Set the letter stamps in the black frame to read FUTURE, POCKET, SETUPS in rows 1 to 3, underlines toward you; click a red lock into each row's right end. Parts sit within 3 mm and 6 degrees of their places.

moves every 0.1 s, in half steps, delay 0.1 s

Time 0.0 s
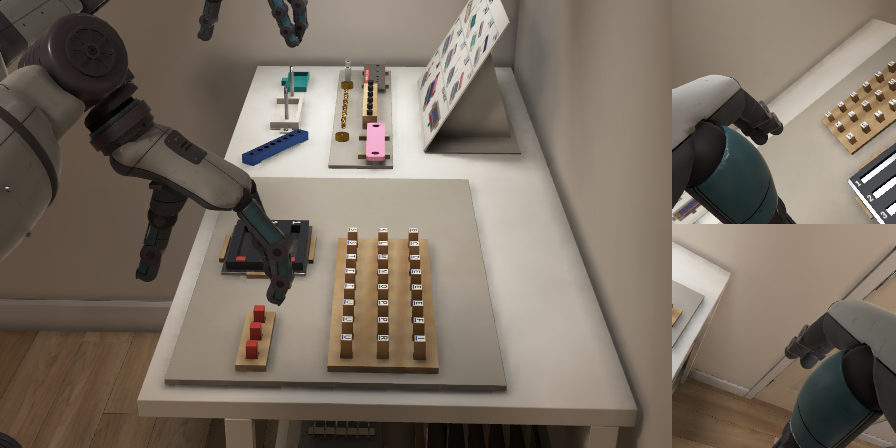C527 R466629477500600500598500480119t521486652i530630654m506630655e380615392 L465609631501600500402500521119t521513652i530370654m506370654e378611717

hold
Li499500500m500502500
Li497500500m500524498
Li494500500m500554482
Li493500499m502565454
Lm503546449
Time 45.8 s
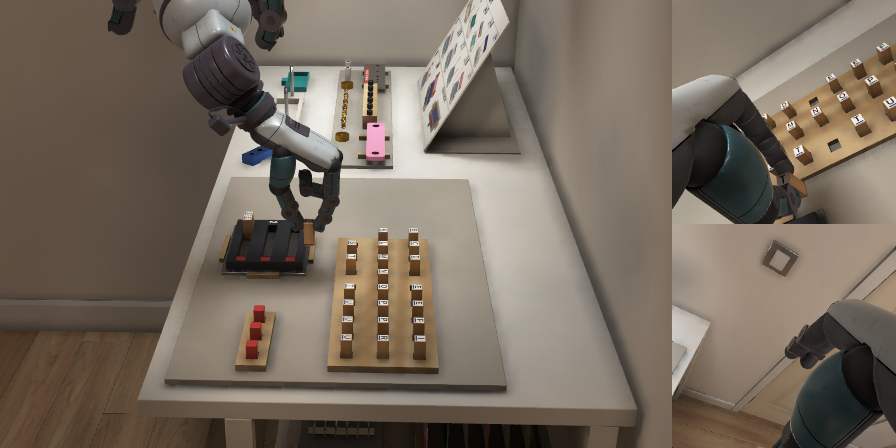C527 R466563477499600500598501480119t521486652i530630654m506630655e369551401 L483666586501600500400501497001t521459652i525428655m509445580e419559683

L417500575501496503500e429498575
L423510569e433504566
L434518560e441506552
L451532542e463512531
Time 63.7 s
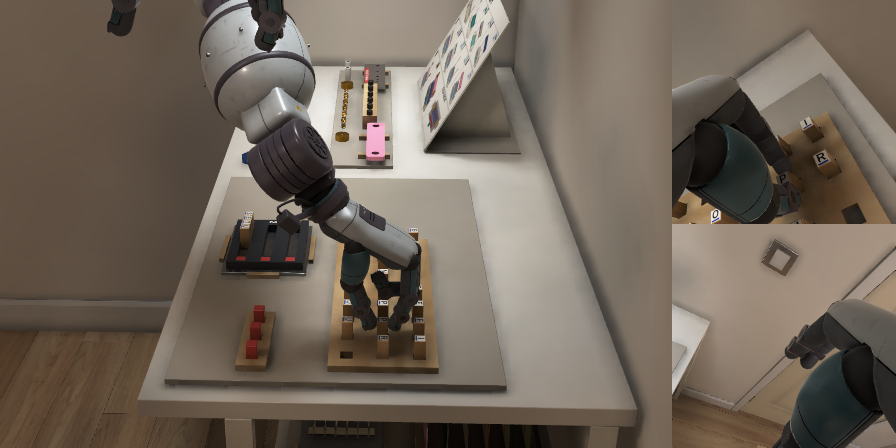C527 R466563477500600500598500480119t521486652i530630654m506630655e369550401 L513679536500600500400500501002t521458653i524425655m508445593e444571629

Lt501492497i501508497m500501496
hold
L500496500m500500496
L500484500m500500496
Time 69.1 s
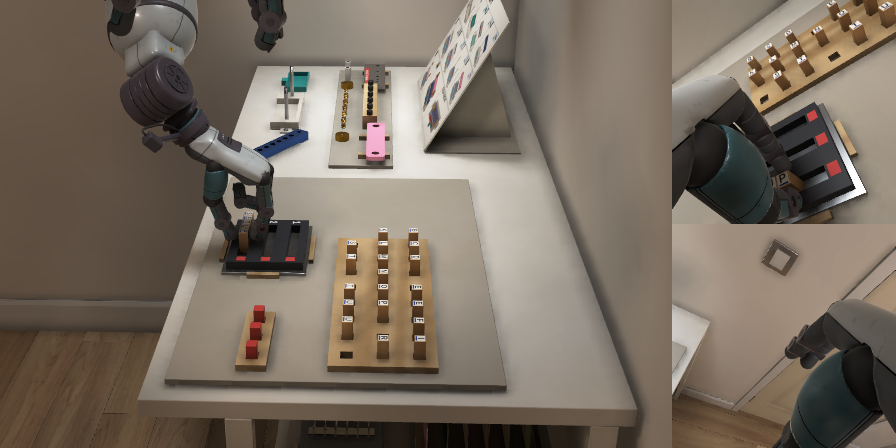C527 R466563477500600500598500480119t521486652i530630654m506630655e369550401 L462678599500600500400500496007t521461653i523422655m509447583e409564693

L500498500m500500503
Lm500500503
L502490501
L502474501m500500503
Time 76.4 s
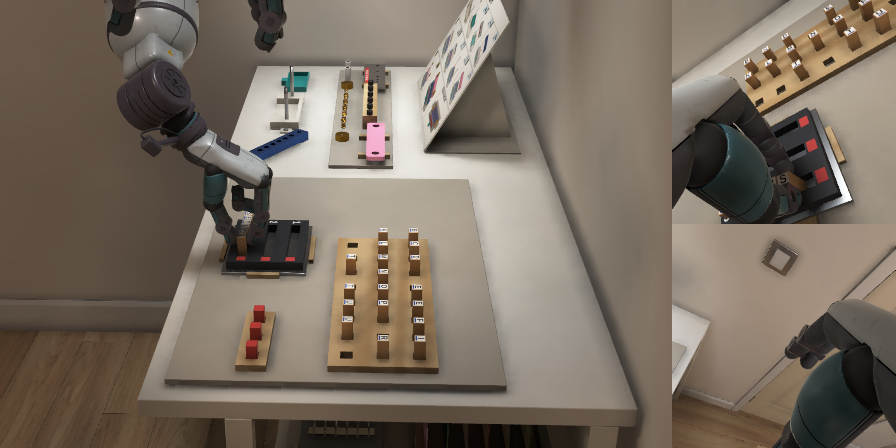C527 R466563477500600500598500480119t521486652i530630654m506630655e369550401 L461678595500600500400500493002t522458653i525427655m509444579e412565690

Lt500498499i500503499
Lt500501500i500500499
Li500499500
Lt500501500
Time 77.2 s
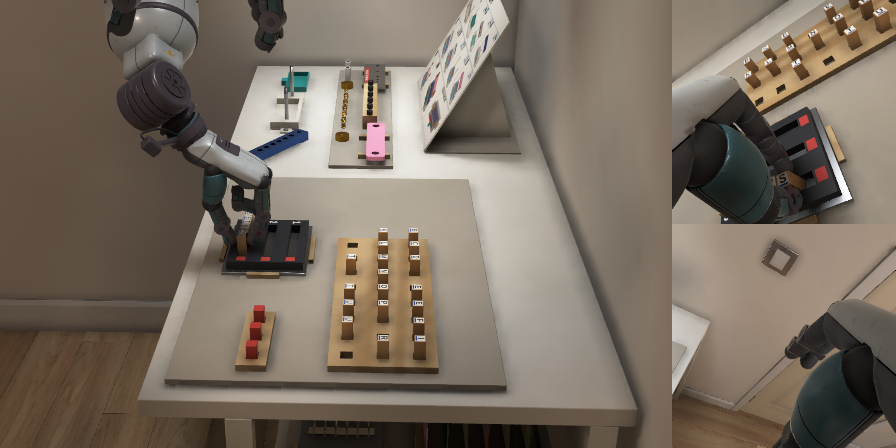C527 R466563477500600500598500480119t521486652i530630654m506630655e369550401 L461678595500600500400500493007t521461653i524424655m509444579e412565690

Lt500501500m500502509
Lm500500506
Lm500499505
Lm500500503
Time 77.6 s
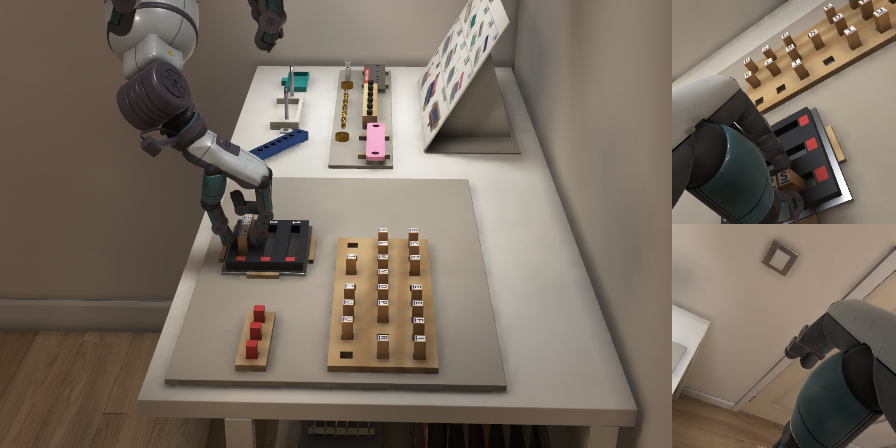C527 R466563477500600500598500480119t521486652i530630654m506630655e369550401 L461678595500600500400500493010t521463653i523420655m509445588e412565690

L503498499m500500503
L503496499m500500502
L500480500m500500502
L501462498m500500502e496478507
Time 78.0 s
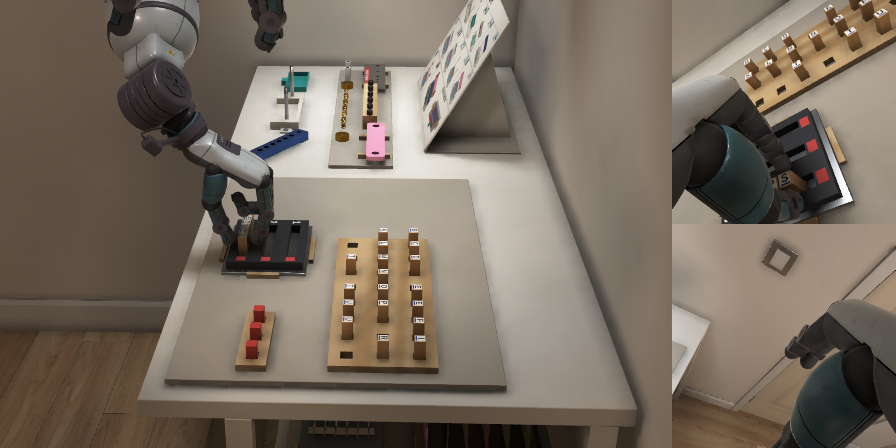C527 R466563477500600500598500480119t521486652i530630654m506630655e369550401 L462678595500600500400500493010t521463653i523420655m509445591e412564690

L513448487e506470499
L530450472
L551472452502502501500
L571490436e555494438
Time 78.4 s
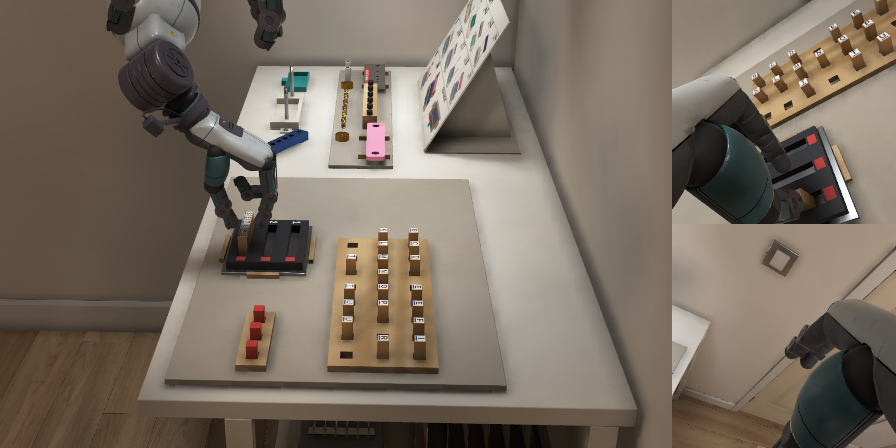C527 R466563477500600500598500480119t521486652i530630654m506630655e369550401 L464669593500600500400500493010t521463653i523420655m509445593e413560690

L580502426e563498422
L582502423500502500500e561500418
L581502421500504500500e558504419
L582502423e553504420
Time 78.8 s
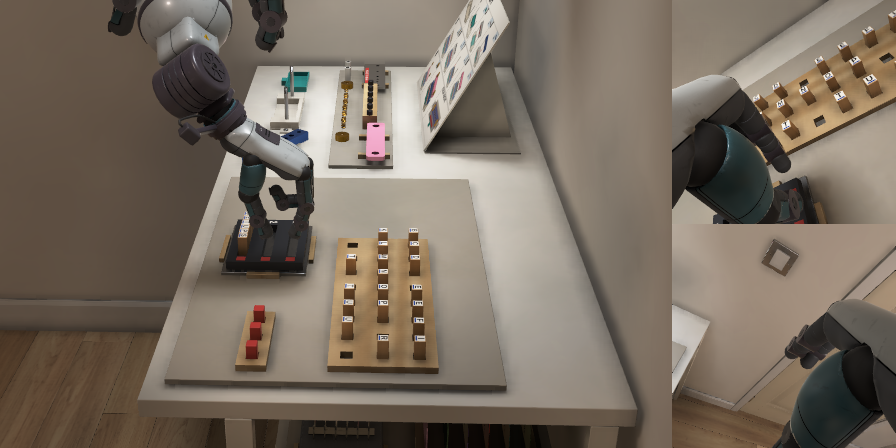C527 R466563477499600500598501480119t521486652i530630654m506630655e369550401 L481668577499600501400499495010t521463653i523420655m509445593e428560671

L584502424499504497500e547504418
L585500422499506497500e543504416
L582502423e539508416
L578506425500504500500e536512416
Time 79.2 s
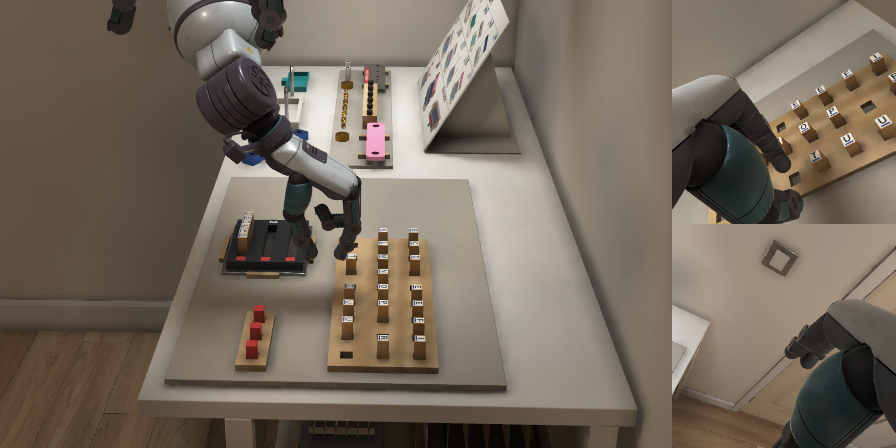C527 R466563477500600500598500480119t521486652i530630654m506630655e369551401 L498669561499600501400499498010t521463653i523420655m509445593e437561654

L573504433e529510423
L559508443e521512432
L539520463e513518451
L523526479e507520468
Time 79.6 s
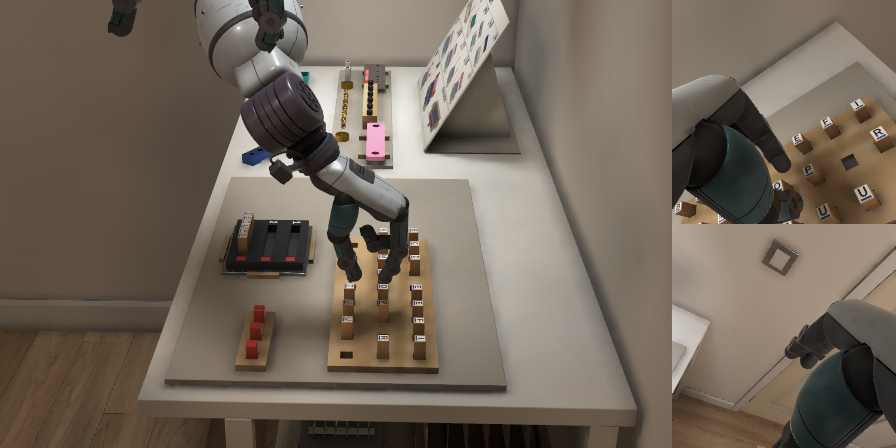C527 R466563477499600500598501480119t521486652i530630654m506630655e369550401 L512670548499600501400499500010t521463653i523420655m509445593e442563640

L509524494
hold
hold
hold
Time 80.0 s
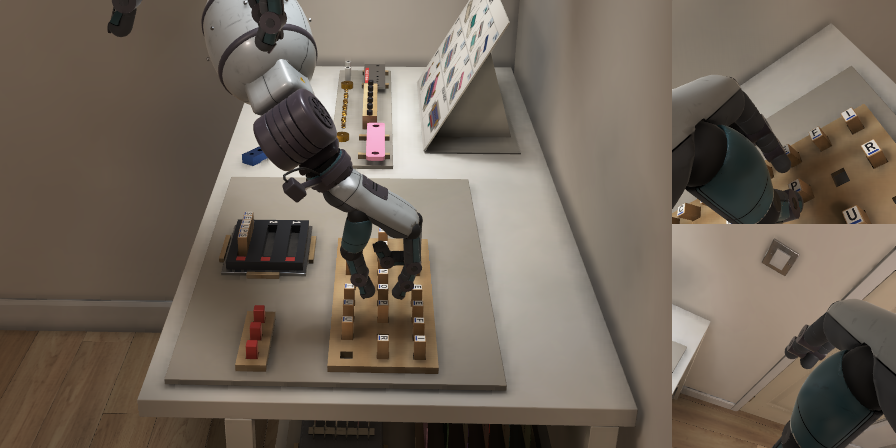C527 R466563477500600500598500480119t521486652i530630654m506630655e369550401 L514673547500600501400500500010t521463653i523420655m509445593e442565638

hold
hold
L500514500498502499500
L500526500
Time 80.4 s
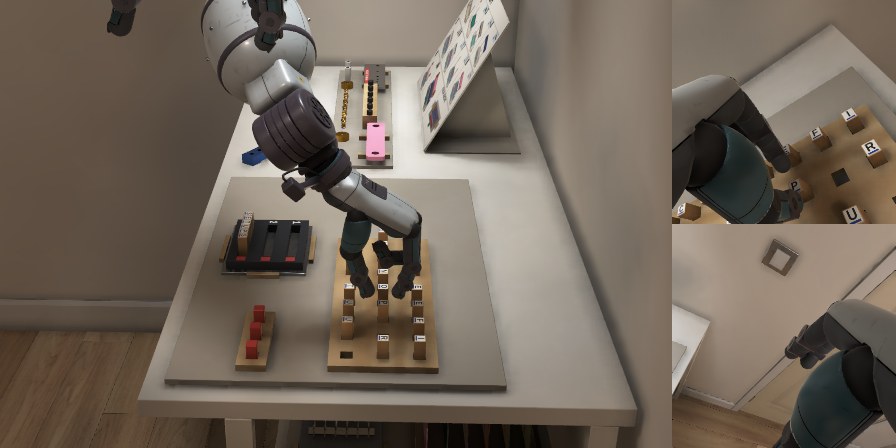C527 R466563477500600500598500480119t521486652i530630654m506630655e369550401 L514674547500600501400500500010t521463653i523420655m509445593e442566638

L500532500
L501522498
L500514500
hold
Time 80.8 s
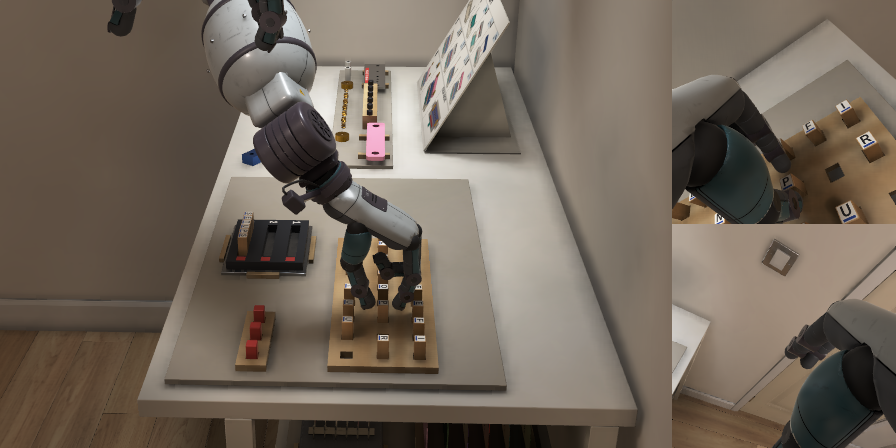C527 R466563477500600500598500480119t521486652i530630654m506630655e369550401 L514678547500600500400500500010t521463653i523420655m509445593e442569637

L500500500
Lt500499500i500503500
Lt500495500i500506500
Li501507500
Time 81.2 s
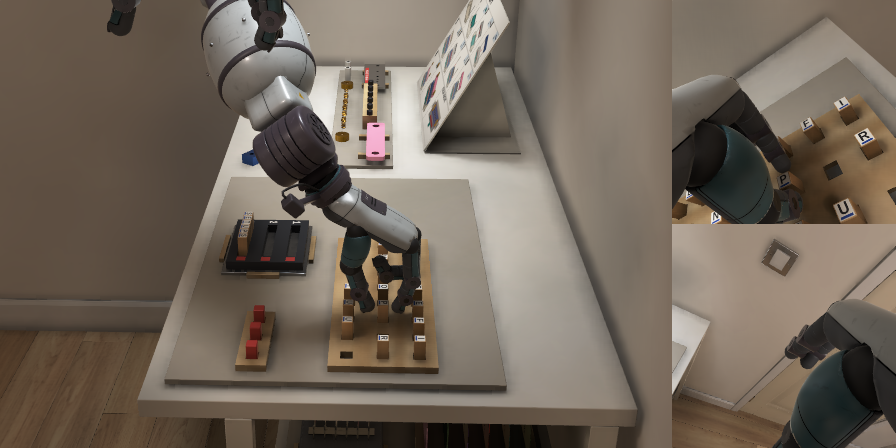C527 R466563477500600500598500480119t521486652i530630654m506630655e369550401 L514679547500600500400500500008t521462653i523422655m509445593e442569637

Lt500496500i501507500
Lt500499500i500503499
Lt500497499i500505498m500500499
Lt501493498i501507497m500500496
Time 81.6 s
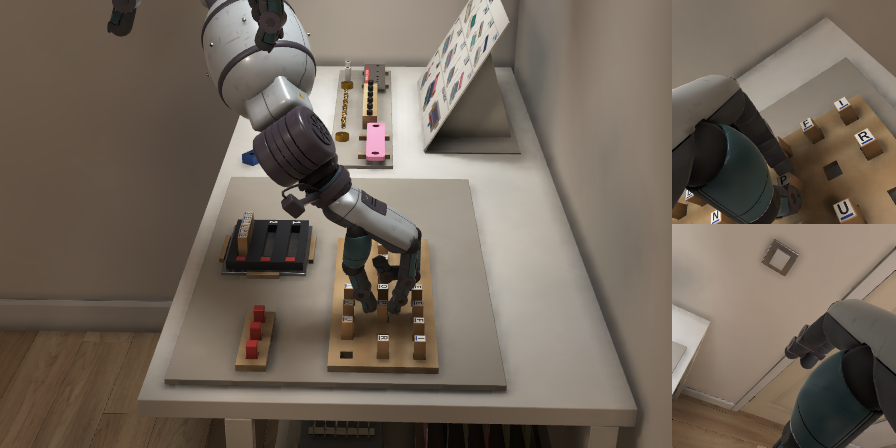C527 R466563477500600500598500480119t521486652i530630654m506630655e369550401 L514679547500600500400500500003t521460654i524427655m509445593e442569637

Lt501490497i501509497
L500498500m500500496
L500486500m500500496
L500470500m500500496e503476507
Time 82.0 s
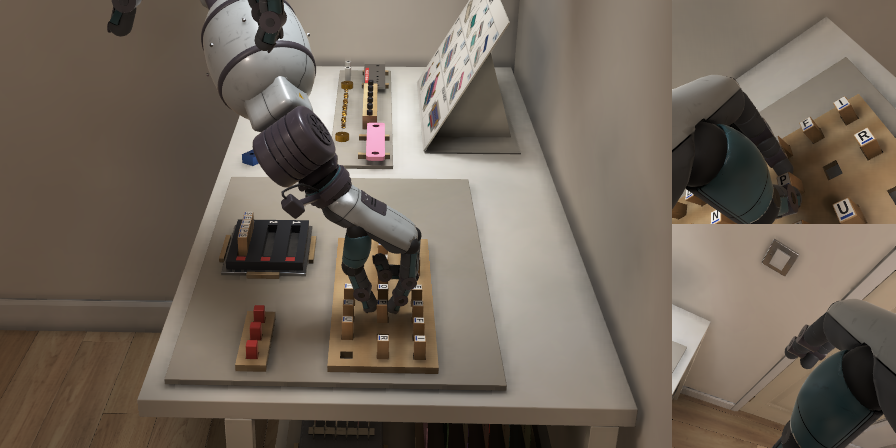C527 R466563477500600500598500480119t521486652i530630654m506630655e369550401 L514679547500600500400500500001t521458653i524428655m509445588e442569638

L497448505m500500496e500462514
L491438513e496458528
L477444538m500500496e487464552
L460470565e479476572
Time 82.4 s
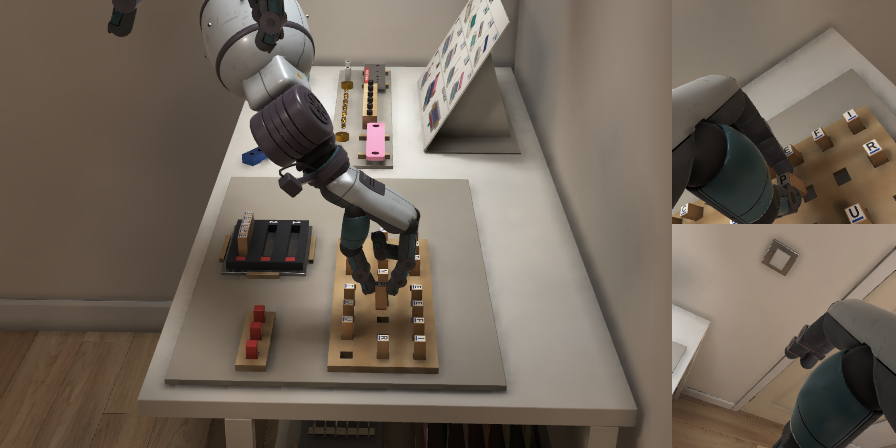C527 R466563477500600500598500480119t521486652i530630654m506630655e369550401 L513668548501600500400501501001t521458653i524428655m509445584e441561643

L447492587502498501500m500500496e468486589
L444496595500496500500e460488593
L441500597e454490595
L438502598501496503500e451492592
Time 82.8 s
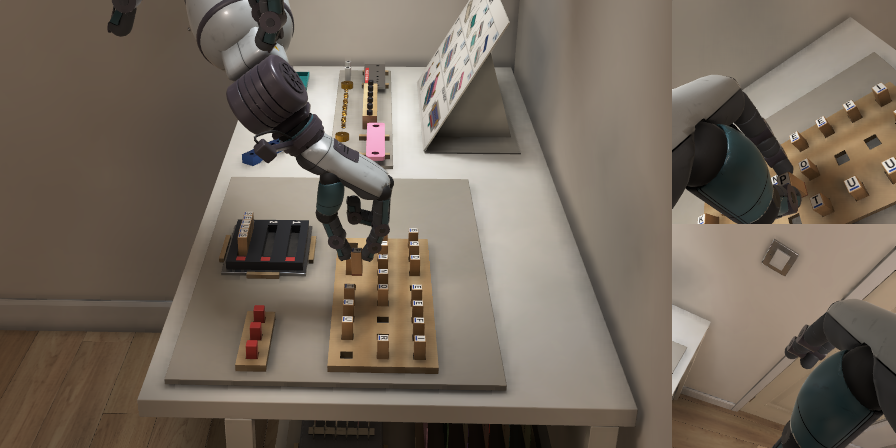C527 R466563477500600500598500480119t521486652i530630654m506630655e369550401 L503666565501600500400501499001t521458653i524428655m509445579e434559662

L438502598501496503500e447494592
L441500597501494503500e442492588
L438502598e437494588
L438500598502496501500e432494585
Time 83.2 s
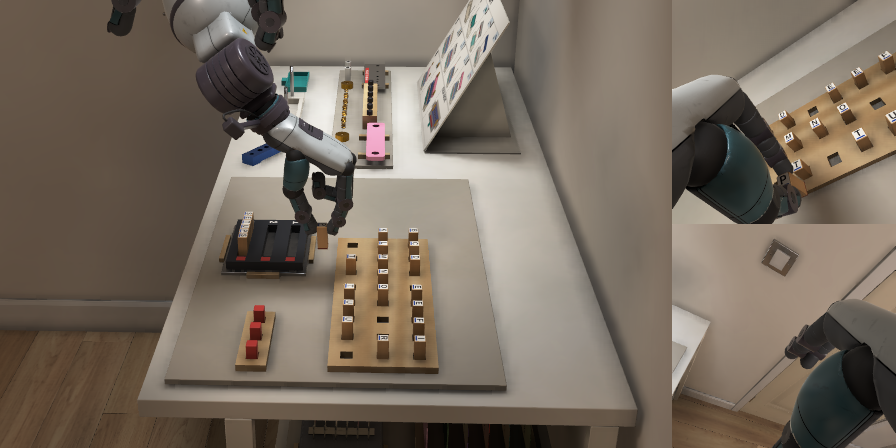C527 R466563477500600500598501480119t521486652i530630654m506630655e369550401 L490666585500600500400500496001t521458653i524428655m509445579e422558680

L438504598502496501500e428494584
L443502594
L447512585499498502500
L455522568
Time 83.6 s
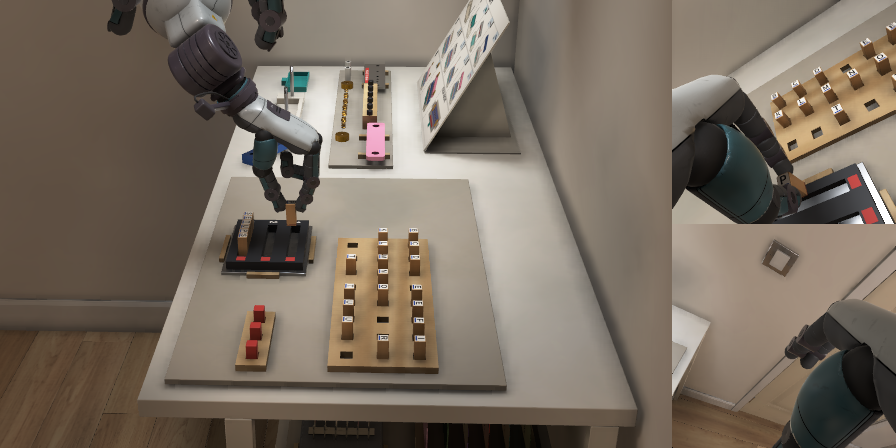C527 R466563477500600500598500480119t521486652i530630654m506630655e369550401 L477667604501600500400501494001t521458653i524428655m509445579e406558696

L471532543
L484538521
L495526504
L500512500502500501500
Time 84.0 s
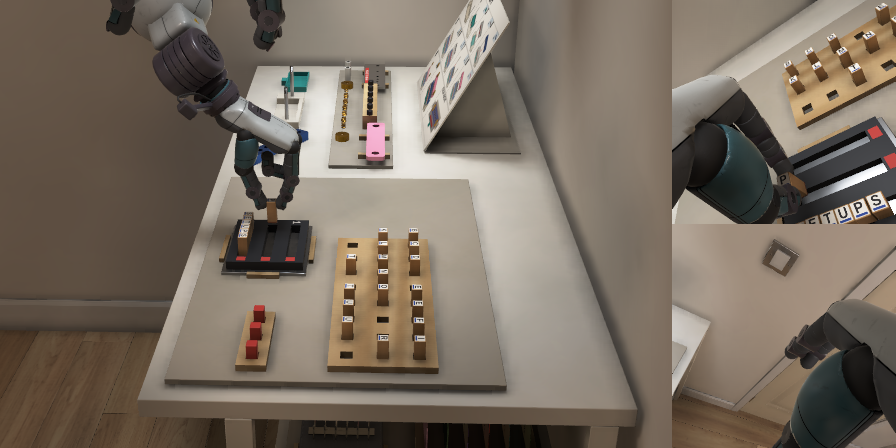C527 R466563477500600500598500480119t521486652i530630654m506630655e369550401 L472672612500600500400500493001t521458653i524428655m509445579e402560700

hold
hold
hold
L499500502500502500500e501494498
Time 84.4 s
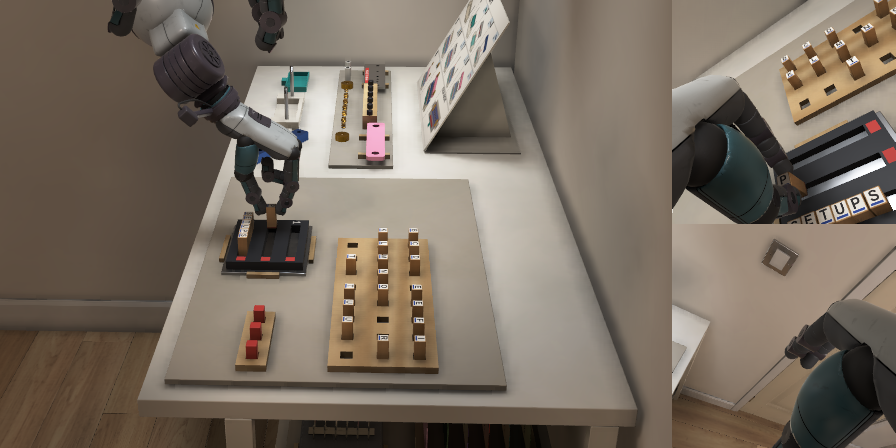C527 R466563477500600500598500480119t521486652i530630654m506630655e369550401 L472673612500600500400500493001t521458653i524428655m509445579e402560700

L498500499500504500500
L498502499
L498508499
L499510502
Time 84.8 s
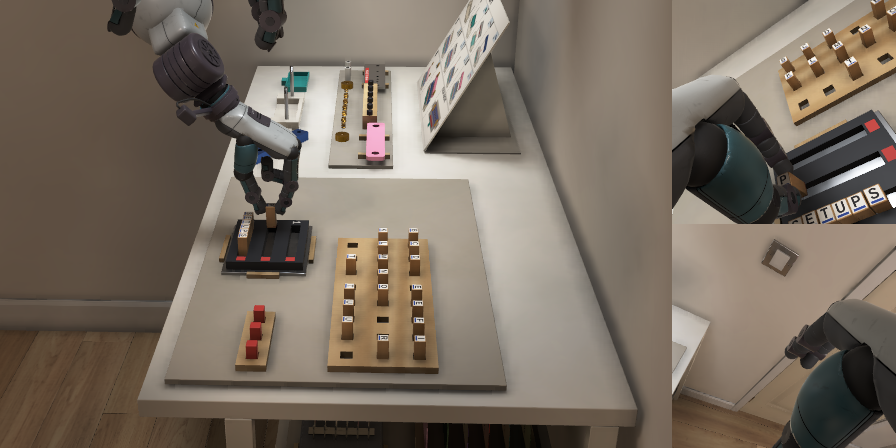C527 R466563477499600500598501480119t521486652i530630654m506630655e369550401 L471674612500600500400500495001t521458653i524428655m509445579e402560699

L502510501
L501512503
L501514503
L499512504
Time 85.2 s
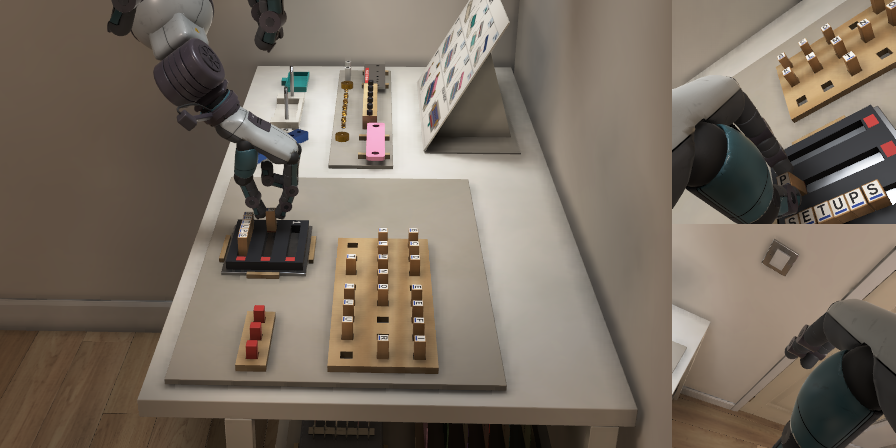C527 R466563477500600500598500480119t521486652i530630654m506630655e369550401 L472676613500600500400500495001t521458653i524428655m509445579e403561699

L499510504t502491498m500499499
L499508504
hold
L499502502
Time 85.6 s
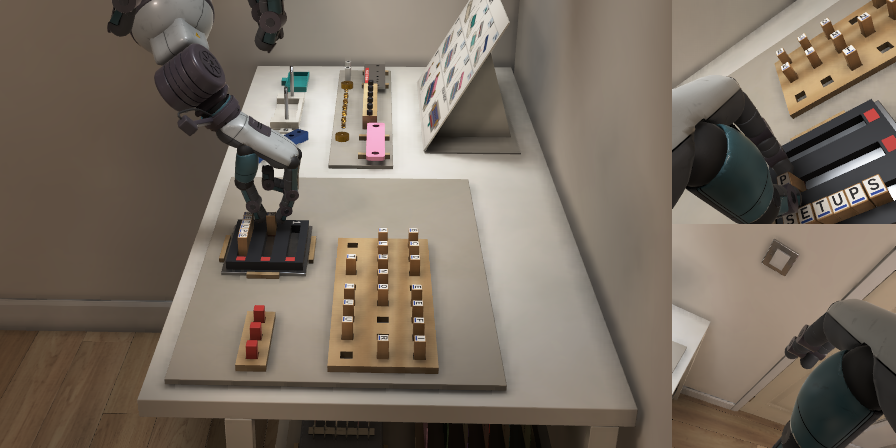C527 R466563477500600500598500480119t521486652i530630654m506630655e369550401 L472678613500600500400500495002t522458653i524428655m509444578e402561699

hold
hold
Lt501496499i501505499
Lt500501500i500501500
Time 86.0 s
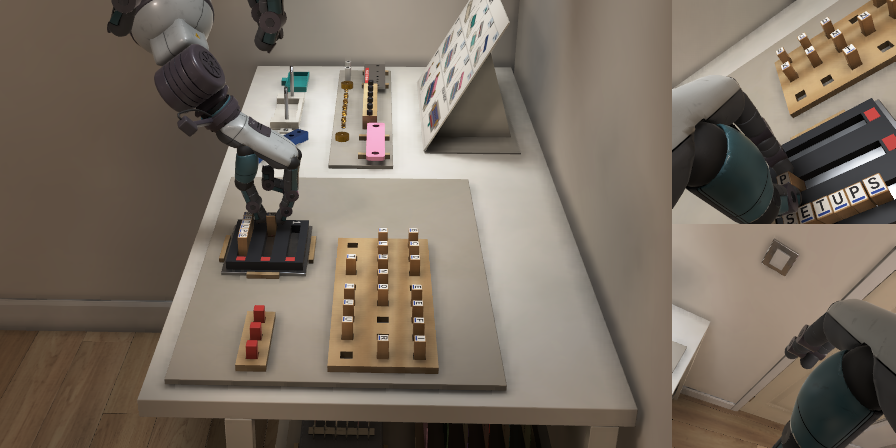C527 R466563477500600500598500480119t521486652i530630654m506630655e369550401 L472678613500600500400500495002t522458653i524427655m509444578e402561699

Li500499500
Lt500501500
L502500501t500501500
Lt500502500i500499499
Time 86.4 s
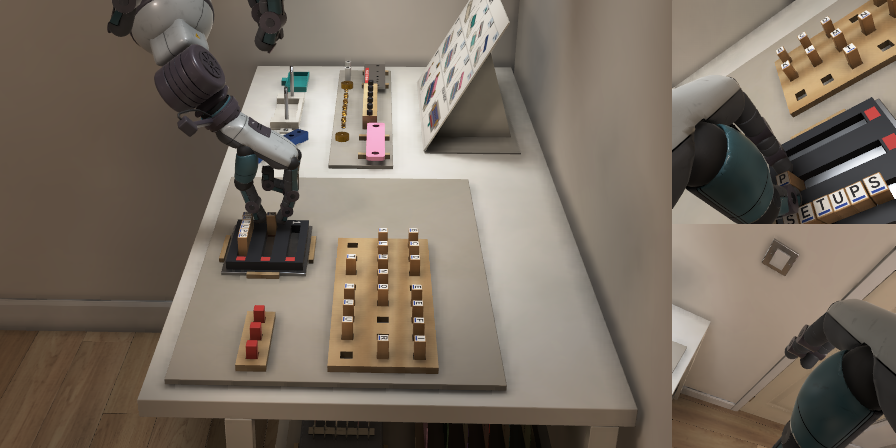C527 R466563477500600500598500480119t521486652i530630654m506630655e369550401 L472678613500600500400500495004t522459653i524425655m509444578e402561699

Lt500505500i499496499
Lt500506500
Lt500506500
Lt500506500
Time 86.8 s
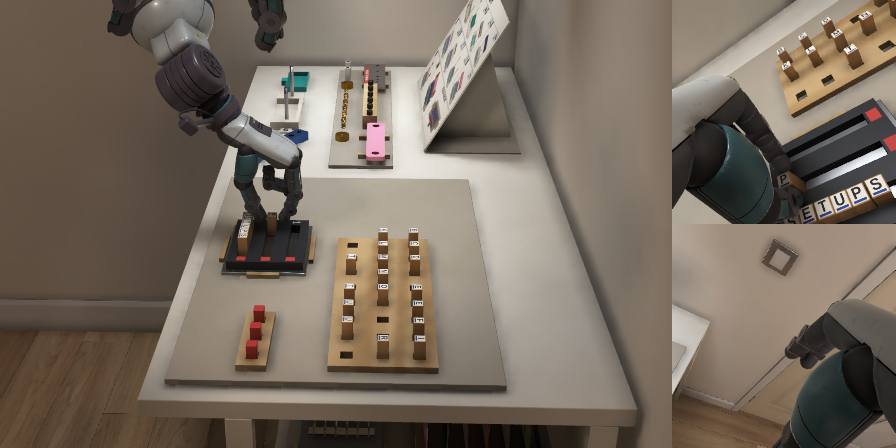C527 R466563477500600500598500480119t521486652i530630654m506630655e369550401 L472678614500600500400500495008t522461652i523422654m509444578e402561699

Lt500506501
L500500500i500501500
L502500501t500506502
L503500499t499506501
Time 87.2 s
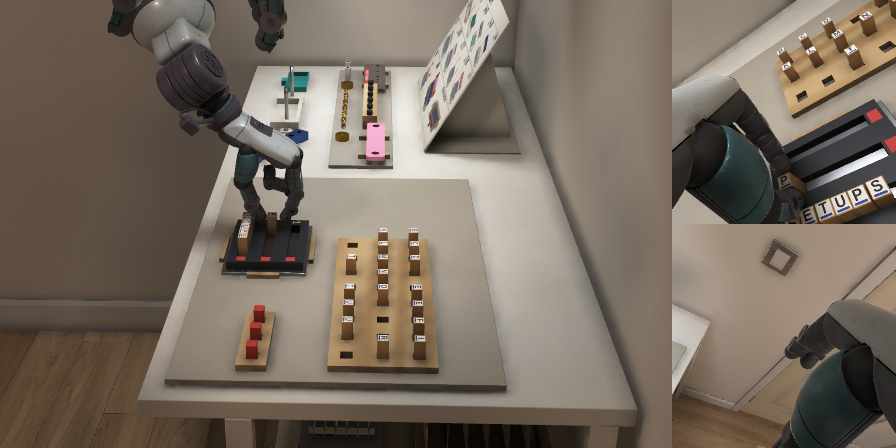C527 R466563477500600500598500480119t521486652i530630654m506630655e369550401 L472678614500600500400500495010t522463653i523422654m509444578e403561699

L500490500t499505501
L500472500
L506456492e497480505
L517448478t500499500i500499500m500500502e512476493
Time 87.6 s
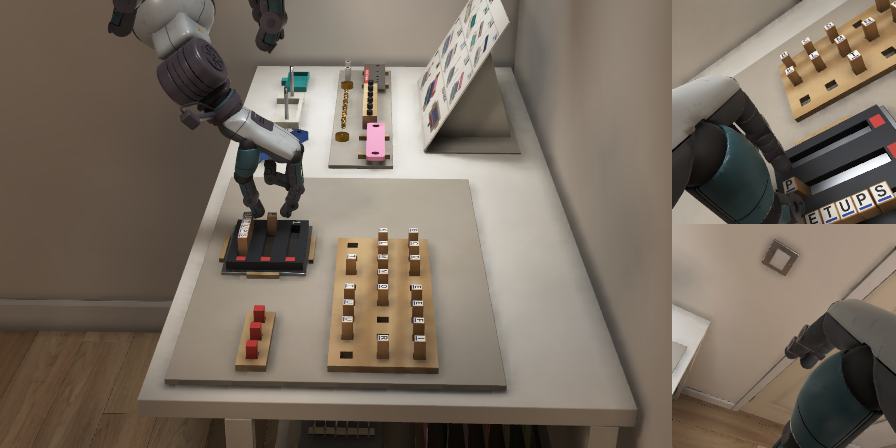C527 R466563477500600500598500480119t521486652i530630654m506630655e369550401 L473673613500600500400500495014t521468653i523422654m509444578e402559700

L531458456t500496500m500503505e535482473
L549480434m500500507e559490450
L560498420500502500500t500497500m500502506
L567504413m500500508
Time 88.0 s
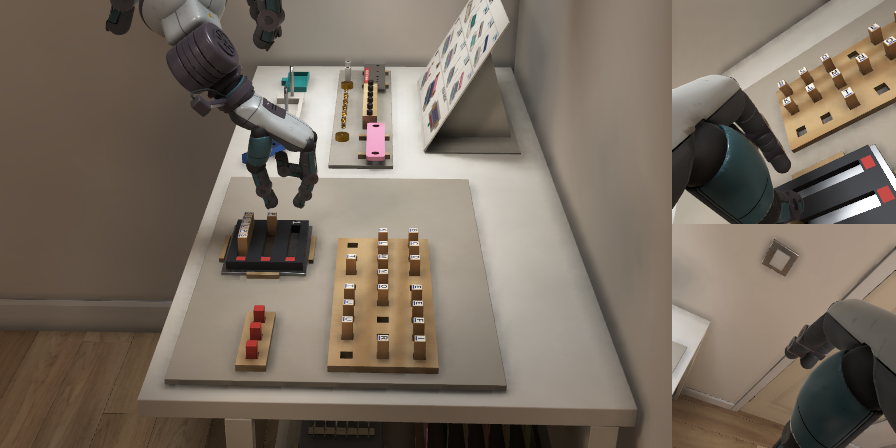C527 R466563477500600500598500480119t521486652i530630654m506630655e369550401 L480668604500600500400500495010t521464653i523421654m509446584e408557695

L567502410500502500500e574506417
L565502409500504500500m499498504e572502413
L565502409m499500503e564504413
L567504410501504498500m500500502e558508412
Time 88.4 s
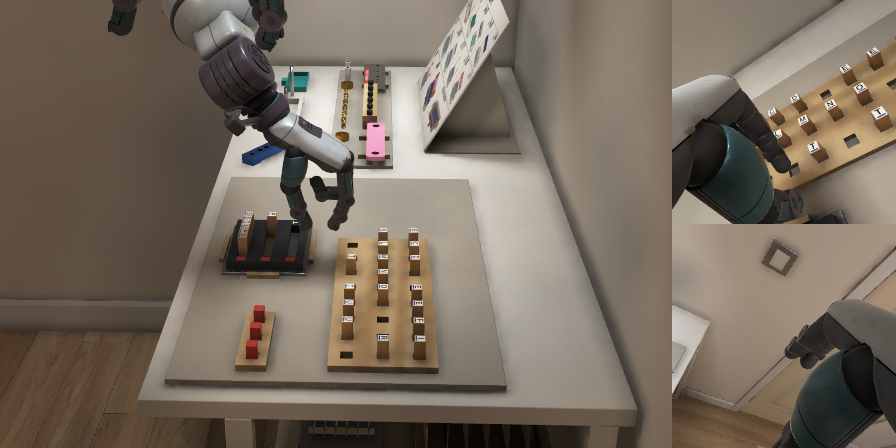C527 R466563477500600500598500480119t521486652i530630654m506630655e369550401 L495669584499600500400499498009t521463653i524421654m508446591e426558674

L567502410e554508411
L566504411499502497500e548510412
L558506419498502499500e541512417
L555504428e532510426
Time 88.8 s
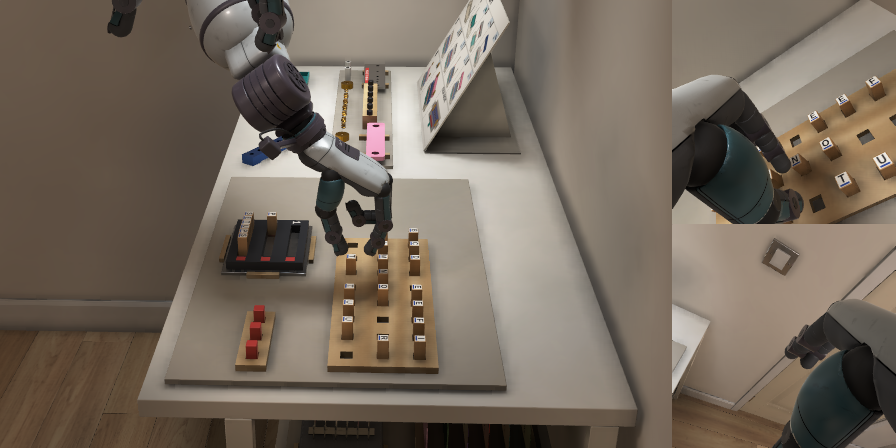C527 R466563477499600500598501480119t521486652i530630654m506630655e369551401 L508670566499600500400499499009t521463653i524421654m509446592e436560656

L540510447
L524526468
L512526486
hold
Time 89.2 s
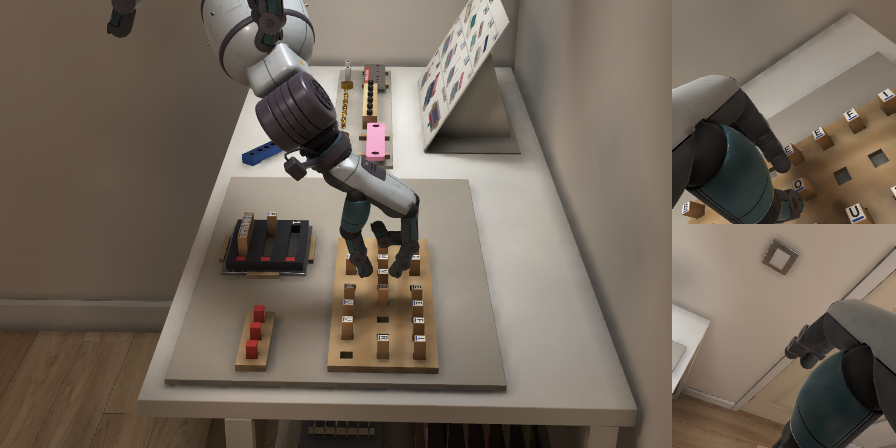C527 R466563477499600500598501480119t521486652i530630654m506630655e369550401 L514673558499600500400499500009t521463653i524421654m509446593e440562648

L500502500
hold
hold
L500514500501500498500
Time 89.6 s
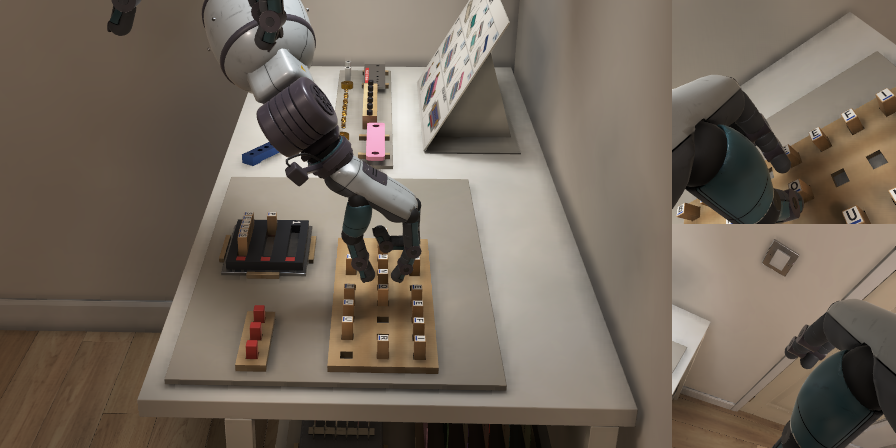C527 R466563477500600500598500480119t521486652i530630654m506630655e369550401 L515673558500600500400500500009t521463653i524421654m509446593e440564647

L500528500
L497534501
L500524500
L502512501
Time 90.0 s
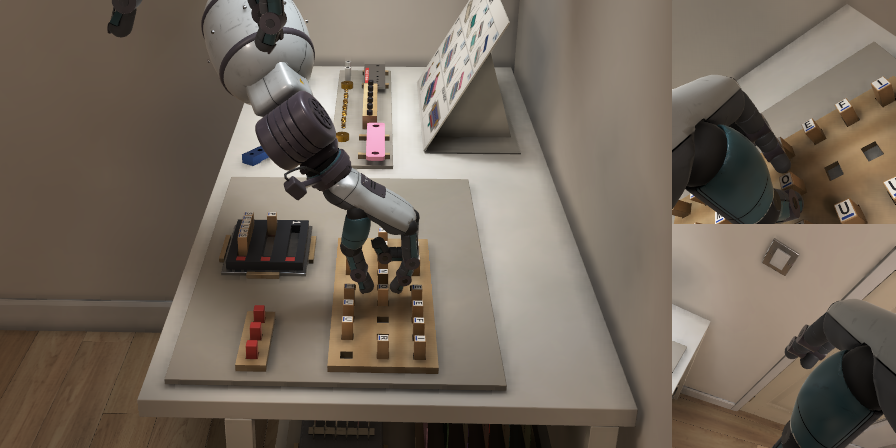C527 R466563477500600500598500480119t521486652i530630654m506630655e369550401 L514679558500600501400500500009t521463653i524421654m509446593e440567645

L500504500
hold
Lt500498500
Lt500494500i500503501
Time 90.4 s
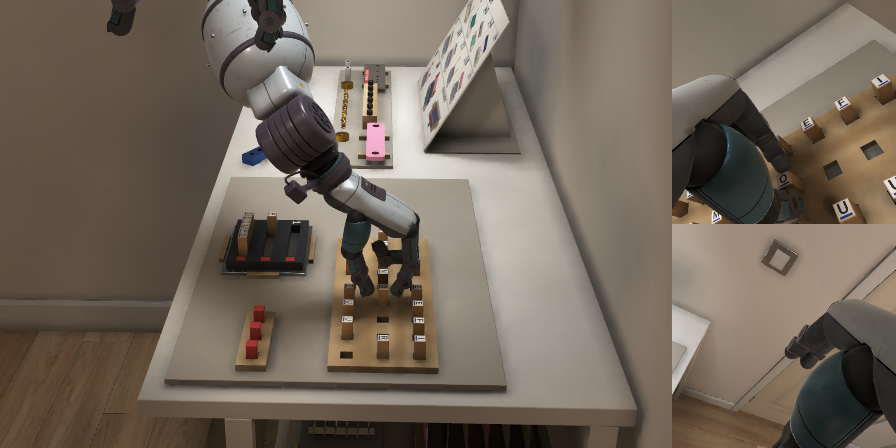C527 R466563477500600500598500480119t521486652i530630654m506630655e369550401 L514679558500600500400500500009t521463653i524421654m509446593e440568645

hold
Lt500495500i501504500
Lt500495500i501506500
Lt500499499i500502499
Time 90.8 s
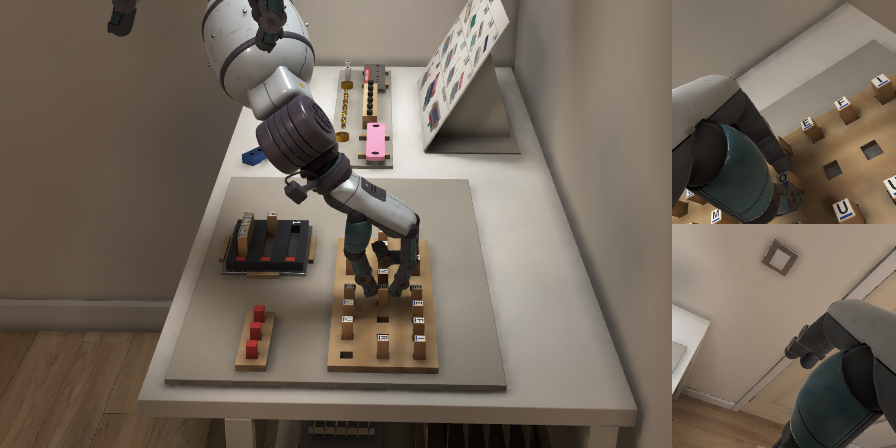C527 R466563477500600500598500480119t521486652i530630654m506630655e369550401 L515679558500600501400500500002t522458654i524424655m509446593e440568645

Lt500496498i500505498m500500499
Lt501492497i501508497m500500496
L500498500t501490497i502509497e501492498
L500486500m500500496e502486501
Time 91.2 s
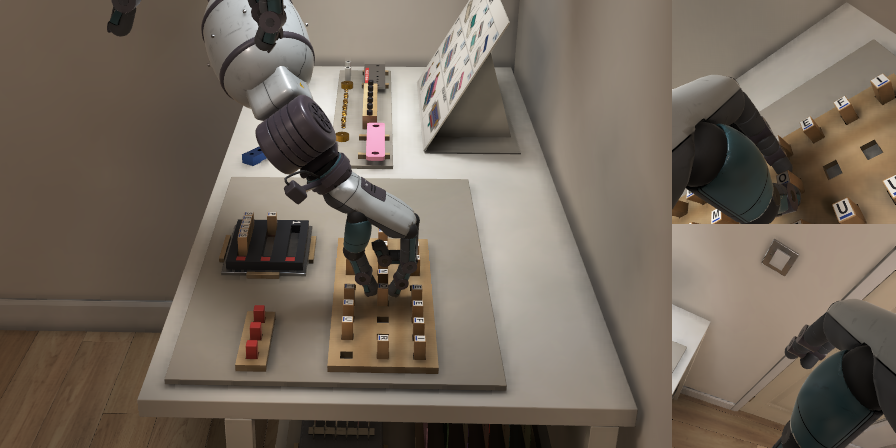C527 R466563477500600500598500480119t521486652i530630654m506630655e369550401 L514679558500600501400500500001t522457653i524426655m509446590e440568645

L500470500m500500496e500478507
L497450505m500500496e498470518
L491436513m500500496e493462529
L472446535e483466551
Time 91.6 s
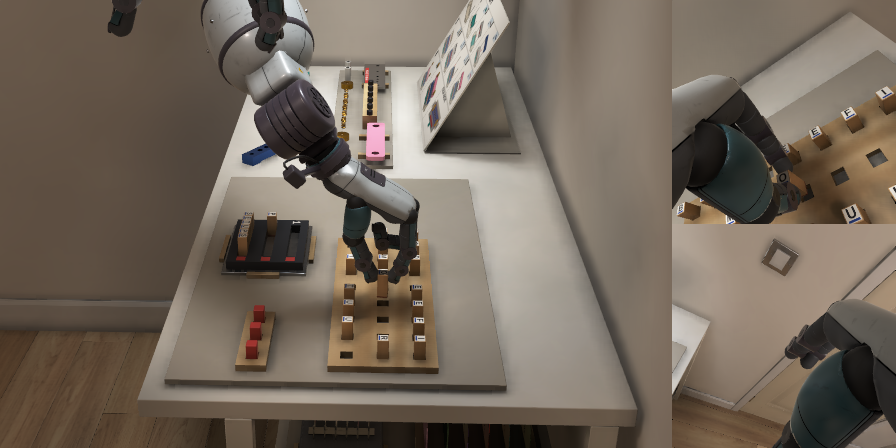C527 R466563477500600500598500480119t521486652i530630654m506630655e369550401 L514670559501600500400501500000t522456653i525426654m509446584e439562648

L453468557500498500500m500500496e472476568
L435492580e462486583
L431498586499496502500e455490590
L428500591m500499498e449494591
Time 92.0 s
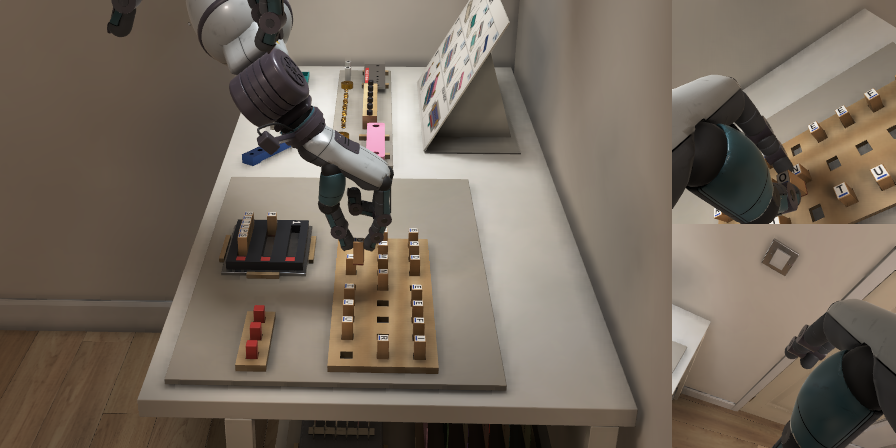C527 R466563477500600500598500480119t521486652i530630654m506630655e369550401 L502666572501600500400501498000t522456653i525426654m509446581e432558664

L426502590501496503500e446496589
L427500589502496501500e441494586
L427502589501494503500e436496582
L427502589e431496584
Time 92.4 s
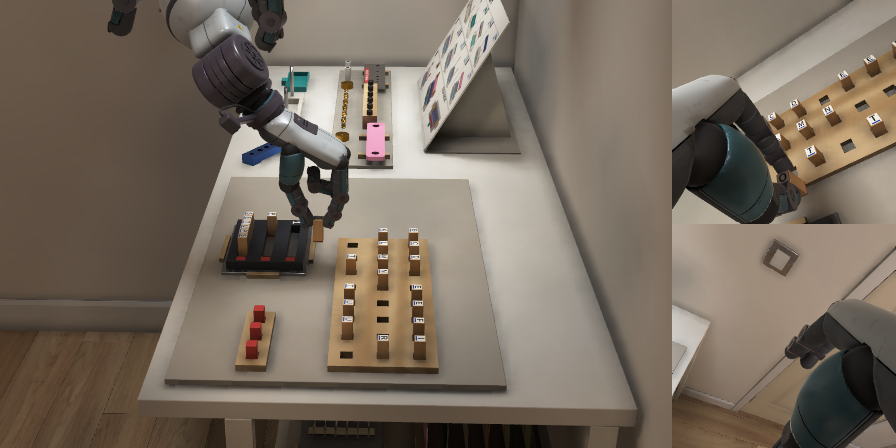C527 R466563477500600500598500480119t521486652i530630654m506630655e369550401 L487666590501600500400501495001t522456653i525426654m509445579e420557682

L428504587e427498579
L435514577500498500500e433504569
L449520562500498500500e444506552
L465536539e471512526
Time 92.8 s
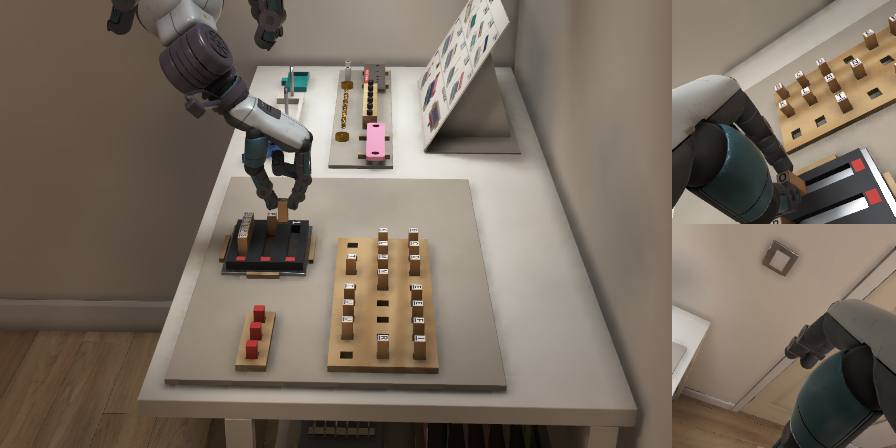C527 R466563477500600500598500480119t521486652i530630654m506630655e369551401 L474669606501600500400501493001t522456653i525426654m509445579e407558696

L483534518
L493526503
hold
L500500500t502491498i500508498
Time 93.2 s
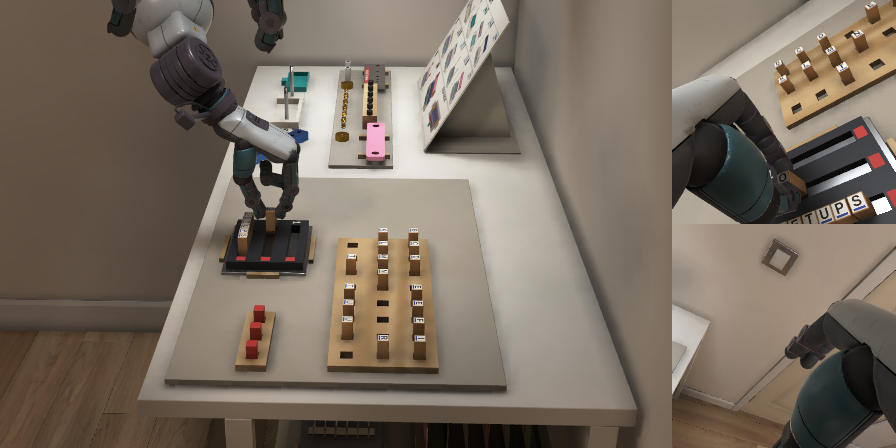C527 R466563477499600500598501480119t521486652i530630654m506630655e369551401 L472673608500600500400500493001t522456653i525426654m509445579e405560697

hold
hold
hold
L500502500500504500500
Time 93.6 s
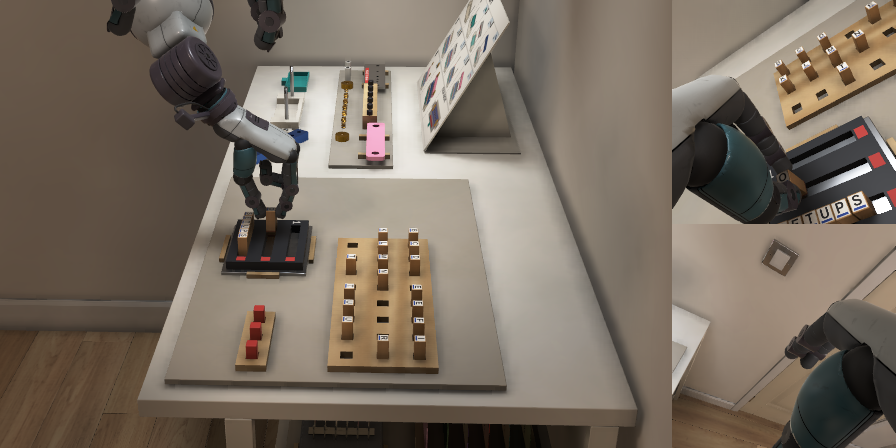C527 R466563477500600500598500480119t521486652i530630654m506630655e369550401 L471673608500600500400500493000t522456653i524425655m509445579e405560697

L500502500500508500500
L500504500
L500506500
L499510502
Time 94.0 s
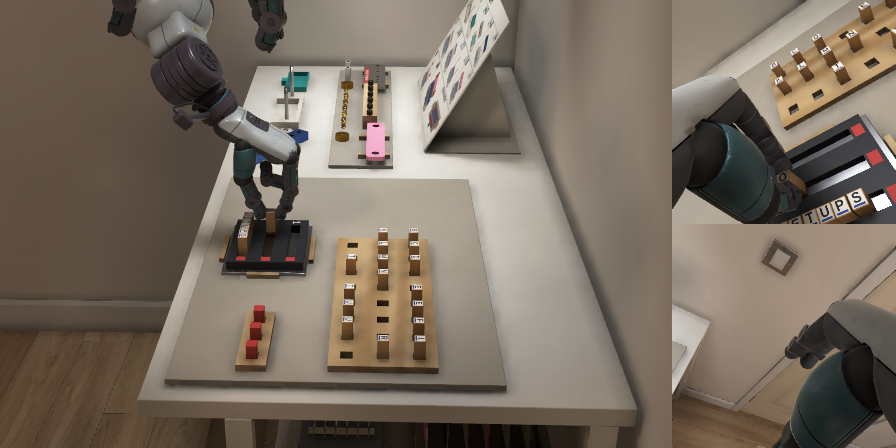C527 R466563477500600500598500480119t521486652i530630654m506630655e369550401 L471674608500600500400500497000t522456653i524425655m509445579e405560697

L499512502
L502512501
L501512503
L501512506
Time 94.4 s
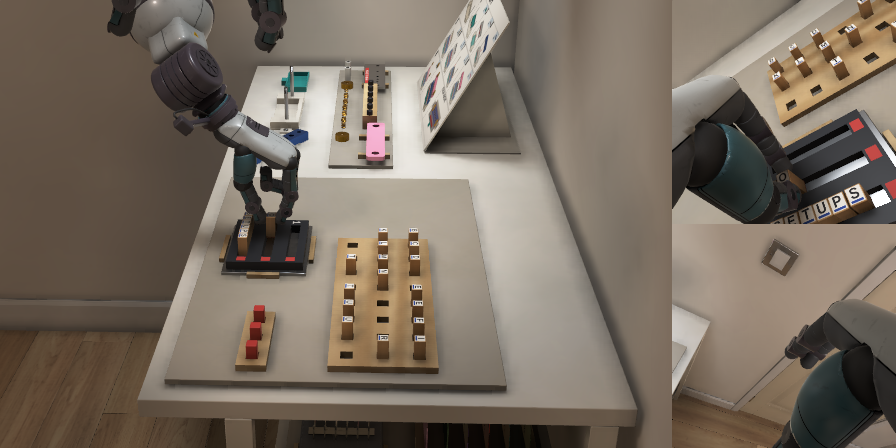C527 R466563477500600500598500480119t521486652i530630654m506630655e369550401 L471677609500600500400500497000t522456653i524425655m509445579e405561697

L499510504
L499508504
hold
hold
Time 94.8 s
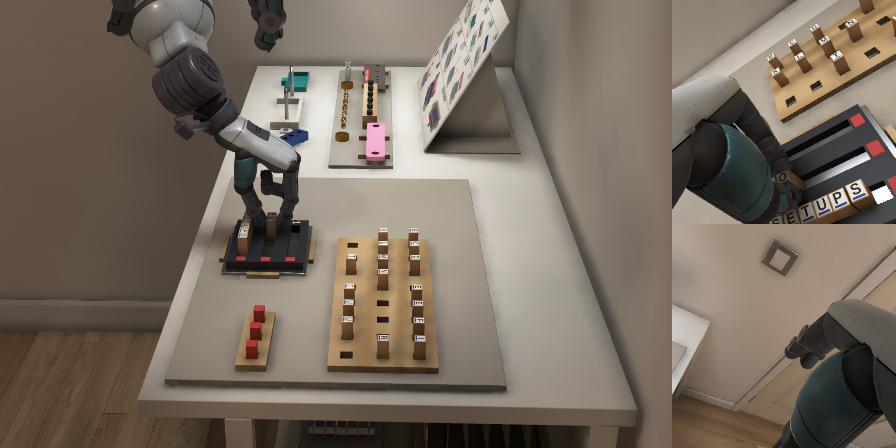C527 R466563477500600500598500480119t521486652i530630654m506630655e369550401 L471678610500600500400500497000t522456653i524425655m509445579e405562697

hold
Lt501494498i501507498
L502502501t500498499i500502499
Lt500501500i500499500
